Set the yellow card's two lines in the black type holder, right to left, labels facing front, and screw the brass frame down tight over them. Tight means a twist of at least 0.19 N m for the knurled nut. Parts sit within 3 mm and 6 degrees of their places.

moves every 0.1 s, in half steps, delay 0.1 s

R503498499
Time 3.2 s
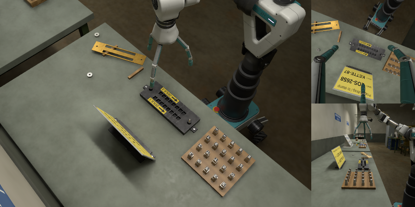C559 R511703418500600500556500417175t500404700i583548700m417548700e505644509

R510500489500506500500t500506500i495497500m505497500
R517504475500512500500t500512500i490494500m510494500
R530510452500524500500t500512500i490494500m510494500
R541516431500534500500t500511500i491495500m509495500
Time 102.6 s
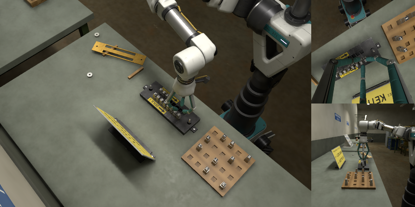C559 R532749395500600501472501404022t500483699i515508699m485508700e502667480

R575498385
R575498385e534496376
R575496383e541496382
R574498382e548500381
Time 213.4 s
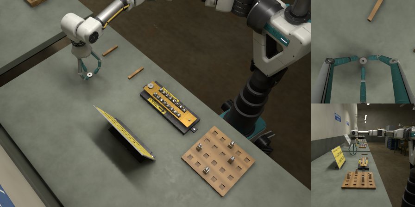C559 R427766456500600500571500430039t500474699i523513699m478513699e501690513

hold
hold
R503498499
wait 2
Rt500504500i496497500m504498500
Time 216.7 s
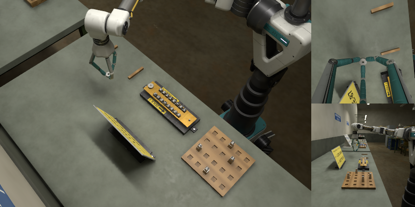C559 R459746438499600500600501508021t500483699i514508699m485508699e503683518

R628498427499408497500
R628496427499408497500
R627498429499408497500
R625500428500408500500i489496496m510493496e490500457
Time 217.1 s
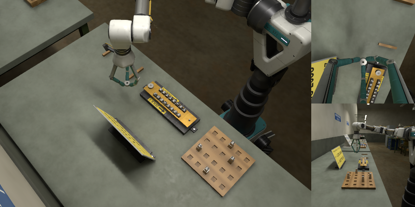C559 R477746428500600500585500552021t500483699i515507699m486510699e502682515

R625498428500408500500t500504499i492498498m506495498e490496453
R627496429500408500500e490494444
R627496429499408497500e491496437
R627498429499408497500i492496497m508496497
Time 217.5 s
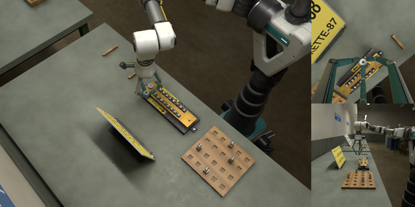C559 R497746416499600500547500588022t500483699i515509700m485509699e500682507

R627498429501412498500
R627498429500422500500
R625498428500436500500
R618500433498460499500m509496497e504494415
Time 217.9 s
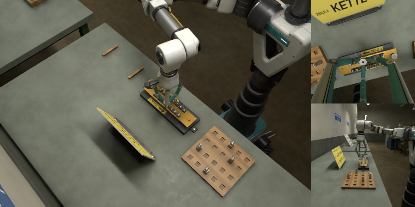C559 R520746403499600500494500600022t500483699i515508699m485509699e499681489

R605504440t500505498
R582514456i492495497m509495497
R558526468t500506499i491495497
R533536483
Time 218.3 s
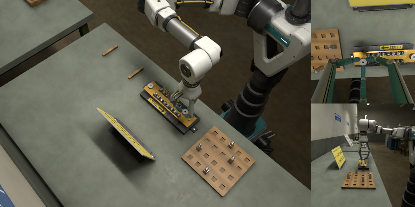C559 R535747394500600500481500598022t500483698i515508699m485509699e500680478

R515534492m510495497
R505524498t500506498
R503512499i490496497m510494497
hold
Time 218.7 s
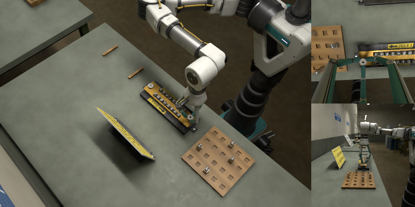C559 R539753392500600500481500598021t500483699i515508699m485509699e500684475

Rt500506498i489495496
Rm511494496
hold
hold
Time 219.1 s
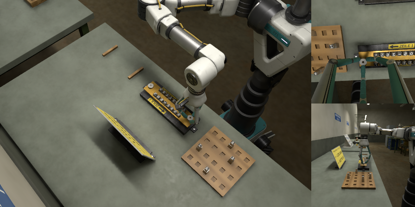C559 R539753392500600500481500598021t500483699i514508699m485509699e500684475

hold
hold
hold
hold
